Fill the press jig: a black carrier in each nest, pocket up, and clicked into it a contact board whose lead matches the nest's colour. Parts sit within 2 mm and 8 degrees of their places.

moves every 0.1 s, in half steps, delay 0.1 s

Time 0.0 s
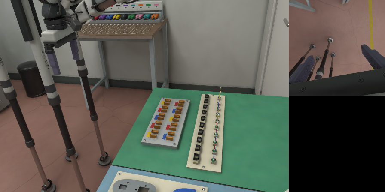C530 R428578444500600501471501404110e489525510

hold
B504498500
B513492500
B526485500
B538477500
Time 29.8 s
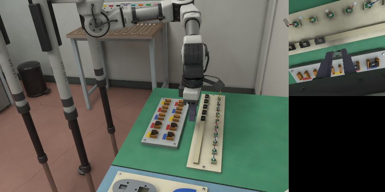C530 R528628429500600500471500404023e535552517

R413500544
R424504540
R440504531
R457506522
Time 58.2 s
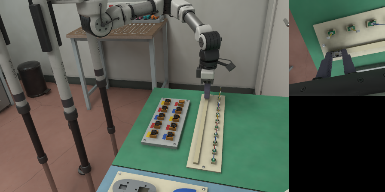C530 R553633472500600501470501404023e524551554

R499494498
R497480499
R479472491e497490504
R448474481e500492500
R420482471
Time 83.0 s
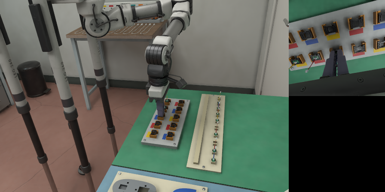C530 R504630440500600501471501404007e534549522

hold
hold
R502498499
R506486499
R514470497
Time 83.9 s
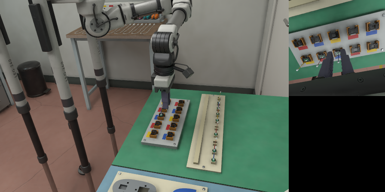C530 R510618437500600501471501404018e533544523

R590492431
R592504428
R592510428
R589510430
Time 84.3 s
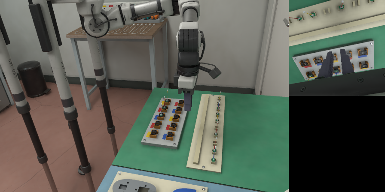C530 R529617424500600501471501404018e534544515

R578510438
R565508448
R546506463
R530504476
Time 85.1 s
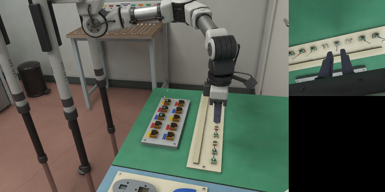C530 R547619411500600501471501404018e534549499

R500508500
R500518500
R500532500
R500542500
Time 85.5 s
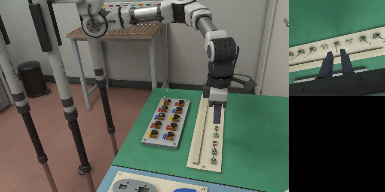C530 R547621411500600501471501404018e534549499

R500546500
R500542500
R500534500
R500526500
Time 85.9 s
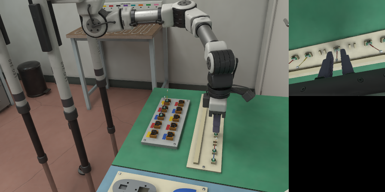C530 R547630411500600501471501404018e534554499

R502516499
R500510500
R500506500
hold
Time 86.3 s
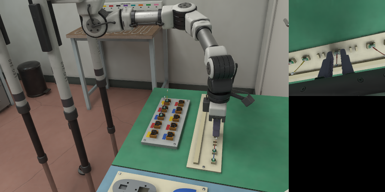C530 R547633411500600501471501404018e534556498

hold
R500500500500500500482
hold
hold
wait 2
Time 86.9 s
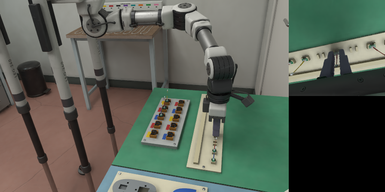C530 R547633411500600501471501404006e534556498

hold
R500498500
R497488502
R489476504
R465472515
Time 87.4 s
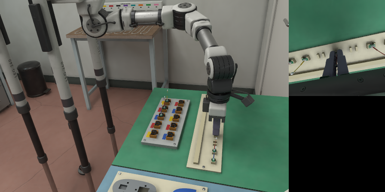C530 R547632411500600501471501404005e534556499

R439474523
R417480532
R405486535e503494535
R400492538e502494529
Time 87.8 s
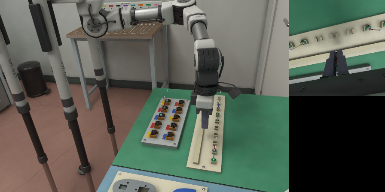C530 R536627415501600501471501404005e535551504

R400494538
R402496539
R406498537
R419502531
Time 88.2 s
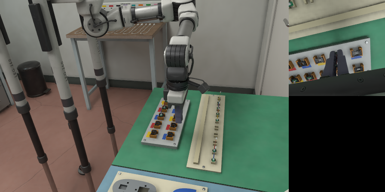C530 R515625422501600501471501404005e535549508

R436506524
R456504515
R472504511501500502500
R485502506
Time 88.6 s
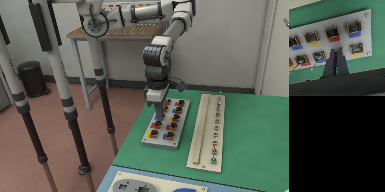C530 R502626427501600501471501404005e535549509

hold
hold
hold
R502506499
R502514499
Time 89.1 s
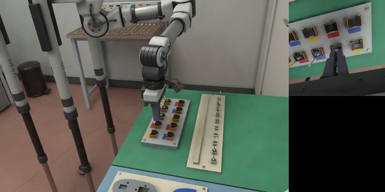C530 R500626428500600501471501404005e535549508

R500518500
R500516500
R500514500
R500514500
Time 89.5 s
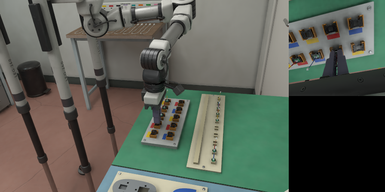C530 R500629428500600501471501404005e535550508

R500514500
R500518500
R500520500
hold
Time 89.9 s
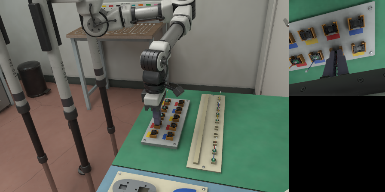C530 R500630428500600501471501404005e535551508

hold
R500510500
R500502500500500500513
R500500500
hold
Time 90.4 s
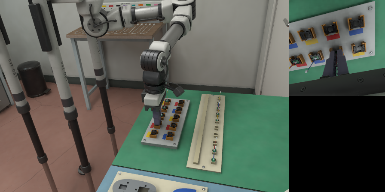C530 R500630428500600501471501404005e535551508

hold
hold
hold
R500498500
R506486499
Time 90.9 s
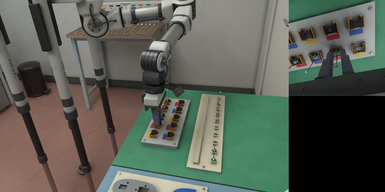C530 R500630428500600501471501404018e535551508

R514468497
R529442491
R544426489
R574440493
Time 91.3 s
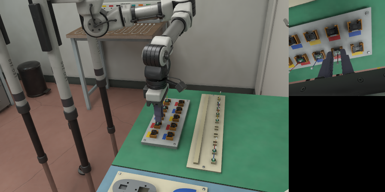C530 R503624427500600501471501404018e535548509

R598470500
R615494505
R619504507
R618508510
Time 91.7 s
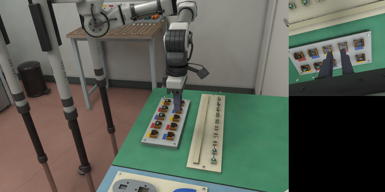C530 R521616427500600501471501404018e534544515

R615510509
R602510507
R585508505
R559504504
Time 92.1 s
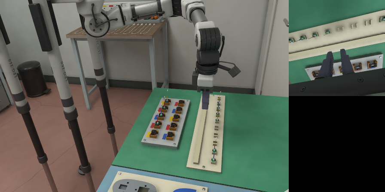C530 R544618429500600501471501404018e534547518

R539502504
hold
R505500502
hold
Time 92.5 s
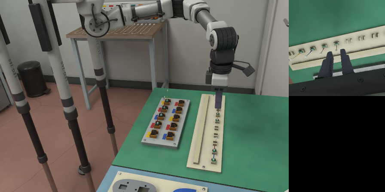C530 R553619430500600501471501404018e535548517

hold
R502508499
R502518499
R500534500
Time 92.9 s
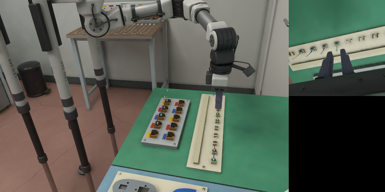C530 R553620430500600501471501404018e535548517

R498544501
R498546501
R500540500
R502532499
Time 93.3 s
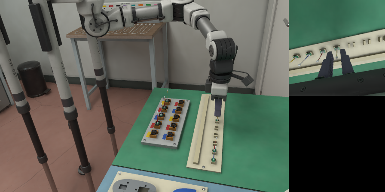C530 R553628430500600501471501404018e535552517

R500526500
R500518500
R500512500
hold
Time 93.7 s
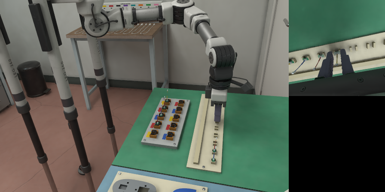C530 R553633430500600501471501404018e535555517

hold
R500500500500500500482
hold
hold
hold
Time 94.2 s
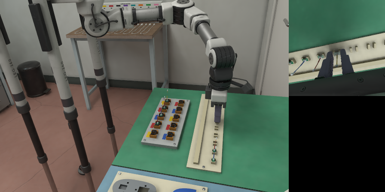C530 R553633430500600501471501404015e535555516

hold
hold
R498498501
R494486501
R484472500
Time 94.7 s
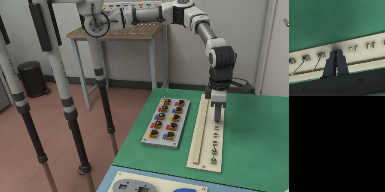C530 R553633430500600501471501404005e535555516

R454470491
R421476482e500492496
R396484473
R388490471
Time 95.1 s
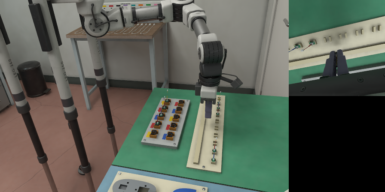C530 R542627428501600501471501404005e535552516

R383492471
R383492471
R383496471
R389500473
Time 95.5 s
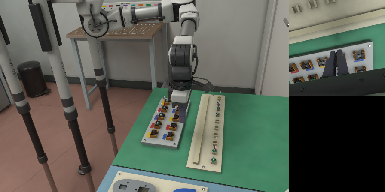C530 R518626421501600501471501404005e535551509

R400502478
R418504480
R441504485
R463504491
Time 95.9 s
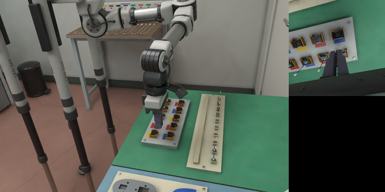C530 R499626416501600501471501404005e534551499

R482502496
hold
R500500500
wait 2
R502506499
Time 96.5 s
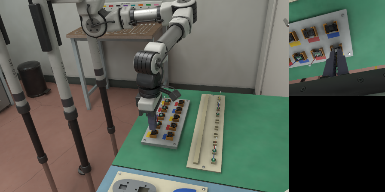C530 R496626415500600501471501404005e534551495

R502514499
R502518499
R500516500
R500514500
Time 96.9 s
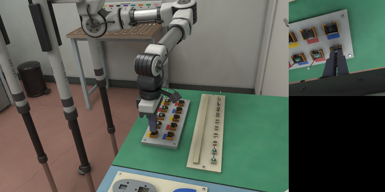C530 R496629415500600501471501404005e534552495

R500514500
R500514500
R500518500
R501520502
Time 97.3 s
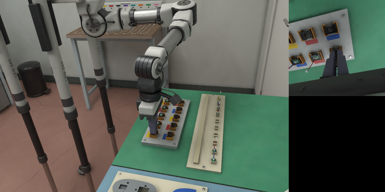C530 R496630415501600500471501404005e534553495

hold
R500518500501500502500
hold
R500516500
R500508500
